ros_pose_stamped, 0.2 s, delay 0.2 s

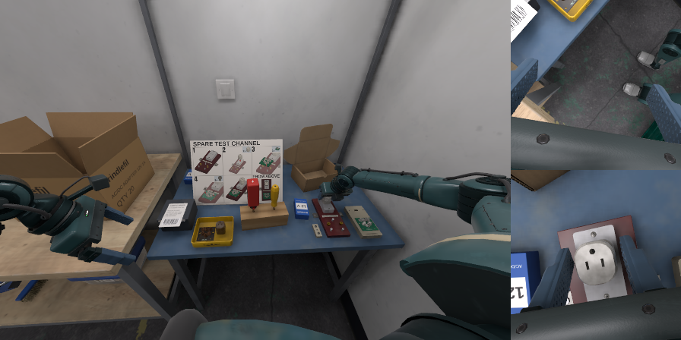R 522 -514 860, 41 -13 -90, -29 -96 1, 48. L 432 182 1042, 9 -44 -89, -98 -22 0, 110. Camera 112 -29 1413, 76 -27 -59, -33 -94 0
right_pose: {position: {x: 0.5222, y: -0.5139, z: 0.8597}, orientation: {x: 0.964, y: -0.142, z: 0.220, w: 0.036}}
right_gripper: {position: 0.0479}
left_pose: {position: {x: 0.4319, y: 0.1822, z: 1.0424}, orientation: {x: 0.760, y: -0.607, z: 0.179, w: 0.146}}
left_gripper: {position: 0.1100}

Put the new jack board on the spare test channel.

right_pose: {position: {x: 0.5184, y: -0.5125, z: 0.8662}, orientation: {x: 0.965, y: -0.141, z: 0.220, w: 0.036}}
right_gripper: {position: 0.0478}
left_pose: {position: {x: 0.4319, y: 0.1823, z: 1.0422}, orientation: {x: 0.760, y: -0.607, z: 0.179, w: 0.146}}
